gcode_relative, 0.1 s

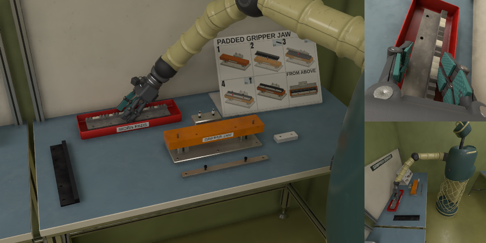R 1020 -260 46, 43 56 -71, 79 -61 -1, 55. Camera 49 793 936, 47 -69 -55, -83 -56 -1

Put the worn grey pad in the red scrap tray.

G91 G1 X-0.3 Y0.1 Z-4.5 A0.0 B0.0 C0.0 S45.5
